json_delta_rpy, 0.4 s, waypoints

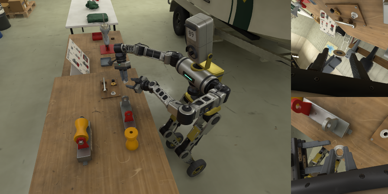R 462 -236 208, 4 35 -94, 43 -85 -30, 20. L 438 -201 193, 39 -88 -29, 83 47 -31, 52. Base. Camera 844 754 961, -36 -66 -65, -88 48 1

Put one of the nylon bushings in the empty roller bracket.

{"right": {"position": {"x": 0.2, "y": -0.1, "z": -0.2}, "rotation": {"roll": 0.0, "pitch": -0.1, "yaw": -0.1}, "grip": 0.00}, "left": {"position": {"x": 15.6, "y": -29.6, "z": -9.5}}}
